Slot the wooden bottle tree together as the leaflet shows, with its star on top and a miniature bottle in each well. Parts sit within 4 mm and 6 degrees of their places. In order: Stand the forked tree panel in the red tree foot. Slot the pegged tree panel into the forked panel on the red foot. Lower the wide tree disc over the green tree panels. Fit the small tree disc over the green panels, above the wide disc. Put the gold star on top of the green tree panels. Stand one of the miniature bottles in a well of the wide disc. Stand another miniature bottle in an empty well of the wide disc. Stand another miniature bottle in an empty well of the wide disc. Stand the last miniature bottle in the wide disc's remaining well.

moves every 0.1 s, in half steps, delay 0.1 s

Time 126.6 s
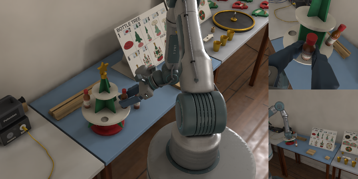C540 R484733508418557499500503600028e540602496

hold
hold
R500498498502500500514
hold
R500498496500500500500
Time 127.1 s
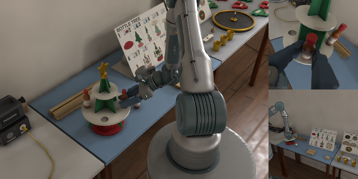C540 R484733508418557499500502600028e540602496

hold
hold
hold
hold
hold
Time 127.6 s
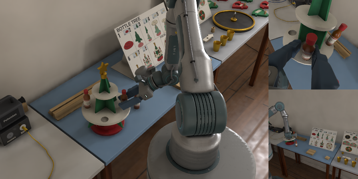C540 R484733508418557499500502600042e540602496

R502496500
R502496502
R502496504
hold
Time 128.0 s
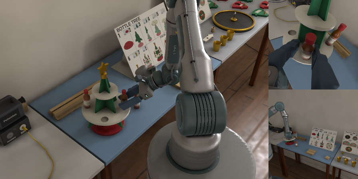C540 R484733508418557499500502600042e540602496

hold
hold
R522482498500500500510
R546466497
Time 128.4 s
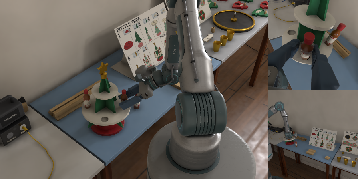C540 R486732509418557499500502600042e541601496

R566454497
R570454502
R566470523500496500500
R561496545500492500500
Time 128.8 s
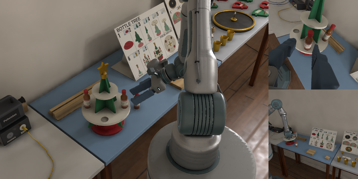C540 R499724510418557499500502600052e551595491

R555530568500488500500
R549556580502486500500
R543568584502486498500
R539566579502486498500
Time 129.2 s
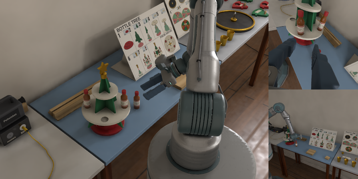C540 R510732526418556491490502600052e559604497

R528558563502488498500
R514550546502492498500
R494534523502496498500
R483522503
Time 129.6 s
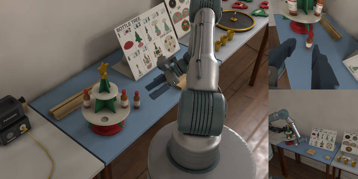C540 R515745539420557484482502598052e562621505

R483512495
R491506496
hold
hold
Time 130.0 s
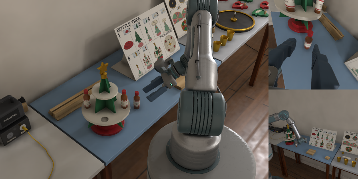C540 R512748539420558484482501598052e560625507

hold
R489504496
R474514495500500502500
R463524493
R457528490
